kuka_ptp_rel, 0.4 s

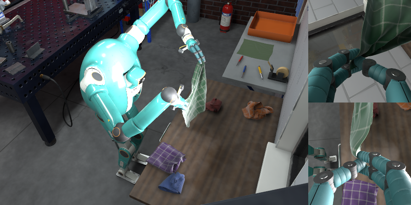R joints 63 45 -16 97 92 -101 59, 478 -126 1090, 4 59 -81, 100 -6 1, 0, tips 0 1 141, 12 4 145, -12 3 144. L joints 131 87 -114 129 39 -16 56, 502 116 1219, 72 -62 -32, 3 48 -87, 0, tips 0 0 141, 12 -5 146, -12 -1 144. Torso joints 485. Base. Camera 805 -1054 2078, -33 63 -70, 90 42 -4

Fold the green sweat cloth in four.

R: PTP_REL {A1 7.36, A2 3.12, A3 -6.83, A4 -3.23, A5 2.36, A6 -2.29, A7 -0.47}
R: SET_index({index_x 0.0, index_y -1.2, index_z -0.4})
L: PTP_REL {A1 10.21, A2 -3.79, A3 -7.77, A4 -1.60, A5 26.24, A6 -5.10, A7 -8.09}
